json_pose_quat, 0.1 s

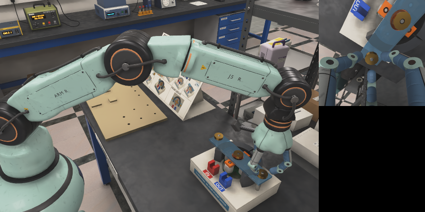R 403 -529 160, -1 0 -100, 98 -20 -1, 38, tips 0 -27 147, 23 13 147, -24 13 147. Base. Camera -112 -650 691, 58 58 -58, 70 -72 -3
{"arm": {"position": [0.403, -0.529, 0.160], "rotation": [0.002, -0.773, -0.634, 0.002], "gripper": 0.038, "thumb": [0.000, -0.027, 0.147], "index": [0.023, 0.013, 0.147], "middle": [-0.024, 0.013, 0.147]}, "base": [0.000, 0.000, 0.000]}

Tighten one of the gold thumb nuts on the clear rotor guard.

{"arm": {"position": [0.401, -0.533, 0.158]}}
